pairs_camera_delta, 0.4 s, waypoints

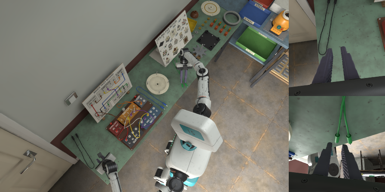R 330 -124 1993, 4 88 46, 99 -8 9, 23. L -299 424 1583, -42 4 91, 63 -71 32, 20. Base. Camera 1825, 5 -39 -92

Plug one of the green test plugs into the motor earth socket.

R: position x=-2 y=+22 z=+30 rotation rx=+0.1 ry=-0.7 rz=-1.7 | L: position x=+0 y=+0 z=+0 grip=-1 | base forward=+0 left=+0 turn_left=+0.0
